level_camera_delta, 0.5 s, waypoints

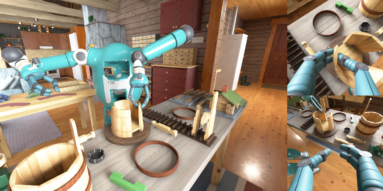R -411 156 564, 74 64 -21, -27 0 -96, 23, tips 0 -20 146, 12 19 147, -12 20 147. L -21 231 565, 3 87 -49, -100 1 -5, 6, tips 0 12 145, 12 -10 147, -12 -12 147. Base. Camera 364, 0 31 95, 100 1 0

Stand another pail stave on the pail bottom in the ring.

R500500500500500500501t500500500i500501500m500500500 L500501500500500500517t500509500i500490500m500492500 B500500500
